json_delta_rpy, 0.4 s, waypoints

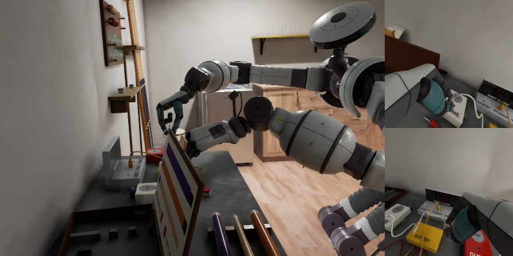R 845 130 155, -1 44 -90, 99 13 6, 0, tips 20 43 153, 25 71 155, 8 55 79. L 755 462 146, 58 -46 -67, -67 -74 -7, 1, tips 19 -41 153, 25 -69 154, 9 -56 79. Base. Camera 652 1478 441, 7 -98 -20, -100 -7 -4

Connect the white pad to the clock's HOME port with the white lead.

{"right": {"position": {"x": 51.0, "y": 17.4, "z": 0.1}, "rotation": {"roll": 14.1, "pitch": 4.0, "yaw": -1.9}, "grip": 0.01, "thumb": {"thumb_x": 3.0, "thumb_y": 16.8, "thumb_z": -5.0}, "index": {"index_x": 2.6, "index_y": -17.1, "index_z": -6.2}, "middle": {"middle_x": 0.0, "middle_y": 0.5, "middle_z": -0.5}}, "left": {"position": {"x": 51.5, "y": -12.3, "z": -25.8}, "rotation": {"roll": -9.1, "pitch": -5.5, "yaw": 3.7}, "grip": 0.00, "thumb": {"thumb_x": 5.0, "thumb_y": -16.0, "thumb_z": -4.0}, "index": {"index_x": 2.5, "index_y": 13.5, "index_z": -5.0}, "middle": {"middle_x": 0.0, "middle_y": -0.3, "middle_z": 0.1}}, "base": {"forward": 0.6, "left": -0.1, "turn_left": 0.0}}
